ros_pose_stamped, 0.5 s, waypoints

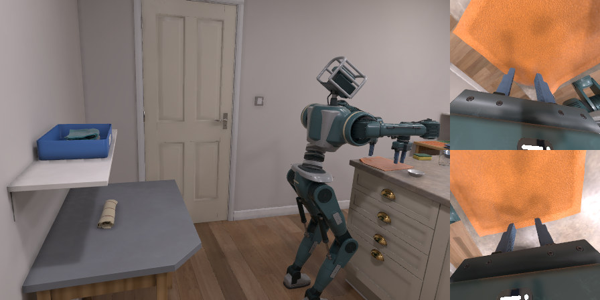R 449 -116 957, 0 1 -100, 99 10 1, 40. L 401 66 960, 0 0 -100, -73 -68 0, 42. Base. Camera -1049 -1551 1426, 27 93 -24, 96 -26 4
right_pose: {position: {x: 0.4486, y: -0.1162, z: 0.9565}, orientation: {x: -0.669, y: -0.743, z: -0.007, w: 0.003}}
right_gripper: {position: 0.0405}
left_pose: {position: {x: 0.4013, y: 0.0665, z: 0.9598}, orientation: {x: 0.917, y: -0.399, z: -0.002, w: 0.001}}
left_gripper: {position: 0.0417}
base: {forward: 0.0000, left: 0.0000, turn_left: 0.000}

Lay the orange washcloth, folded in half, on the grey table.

right_pose: {position: {x: 0.4589, y: -0.1126, z: 0.9480}, orientation: {x: -0.663, y: -0.749, z: -0.010, w: 0.001}}
left_pose: {position: {x: 0.4341, y: 0.0687, z: 0.9486}, orientation: {x: 0.762, y: -0.648, z: 0.000, w: 0.001}}
base: {forward: -0.0001, left: -0.0001, turn_left: 0.000}
